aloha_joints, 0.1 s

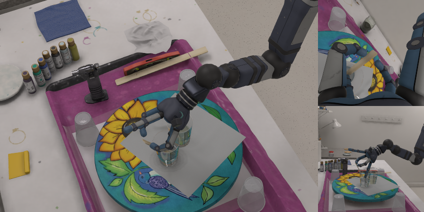R joints 18 12 110 1 -64 89, 530 -180 232, 80 -28 -53, -32 -95 1, 31, tips 0 -23 133, 112 0 132, 0 23 133, -109 0 134. Torso joints 512. Base. Camera 1085 429 1472, -43 -42 -80, -62 78 -8
[0.322, 0.201, 1.924, 0.017, -1.111, 1.554, 0.20, 0.000, -0.023, 0.133, 0.112, 0.000, 0.132, 0.000, 0.023, 0.133, -0.109, 0.000, 0.134, 0.512, 0.000, 0.000, 0.000]

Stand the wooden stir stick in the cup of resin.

[0.324, 0.223, 1.943, 0.015, -1.152, 1.555, 0.21, 0.000, -0.023, 0.133, 0.115, 0.000, 0.129, 0.000, 0.023, 0.133, -0.114, 0.000, 0.130, 0.512, 0.000, 0.000, 0.000]
